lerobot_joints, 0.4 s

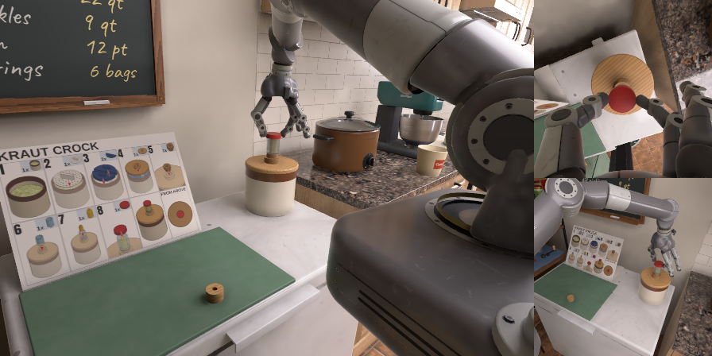R joints -12 57 -51 64 23 80 45, 780 -165 267, 16 -3 -99, -22 -97 0, 45, tips 0 -36 176, 30 101 174, 0 32 178, -30 101 173. Torso joints 883. Camera -83 398 472, 80 -50 -34, -52 -85 5
{"j1.pos": -11.8, "j2.pos": 57.4, "j3.pos": -50.8, "j4.pos": 63.9, "j5.pos": 23.5, "j6.pos": 79.7, "j7.pos": 45.1, "grip.pos": 30, "thumb_x.pos": 0.0, "thumb_y.pos": -36.5, "thumb_z.pos": 176.0, "index_x.pos": 30.3, "index_y.pos": 100.5, "index_z.pos": 173.6, "middle_x.pos": 0.0, "middle_y.pos": 31.9, "middle_z.pos": 177.9, "ring_x.pos": -30.3, "ring_y.pos": 100.9, "ring_z.pos": 173.4, "t1.pos": 883.1}

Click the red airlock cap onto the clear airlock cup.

{"j1.pos": -11.6, "j2.pos": 58.1, "j3.pos": -50.4, "j4.pos": 64.0, "j5.pos": 24.1, "j6.pos": 78.8, "j7.pos": 45.3, "grip.pos": 19, "thumb_x.pos": 0.0, "thumb_y.pos": -18.4, "thumb_z.pos": 170.9, "index_x.pos": 30.3, "index_y.pos": 98.7, "index_z.pos": 174.5, "middle_x.pos": 0.0, "middle_y.pos": 4.6, "middle_z.pos": 168.6, "ring_x.pos": -30.3, "ring_y.pos": 98.9, "ring_z.pos": 174.4, "t1.pos": 882.8}
